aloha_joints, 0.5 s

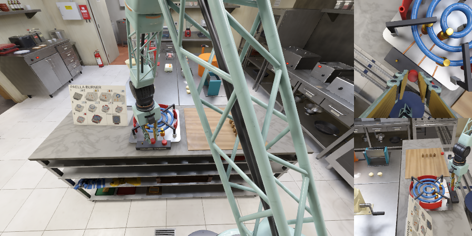R joints -32 33 119 0 28 2, 584 344 101, 0 0 -100, 50 -87 0, 30. Torso joints 169. Camera 64 208 726, 74 -2 -67, -3 -100 0
[-0.558, 0.582, 2.077, -0.008, 0.486, 0.042, 0.17, 0.169]

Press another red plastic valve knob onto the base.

[-0.554, 0.596, 2.082, 0.007, 0.462, 0.024, 0.00, 0.169]
